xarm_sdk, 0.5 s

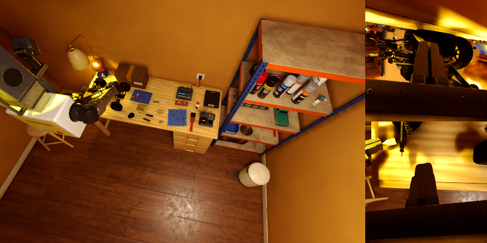R 322 71 985, 69 10 -71, 15 -99 0, 0. L 438 267 789, 49 -71 -50, 82 57 0, 2. Base. Camera -358 -882 2287, 44 5 -90, 18 -98 3
right.set_servo_cartesian([321.9, 70.8, 984.6, 179.8, -44.4, 8.5])
right.set_gripper_position(0)
left.set_servo_cartesian([438.3, 267.4, 789.3, 179.9, 59.9, 124.5])
left.set_gripper_position(15)
base.move(0.0, 0.0, 0.0)

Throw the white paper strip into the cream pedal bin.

right.set_servo_cartesian([321.8, 71.0, 984.6, 179.8, -44.4, 8.5])
right.set_gripper_position(1)
left.set_servo_cartesian([406.9, 291.2, 813.5, 180.1, 60.0, 124.7])
left.set_gripper_position(35)
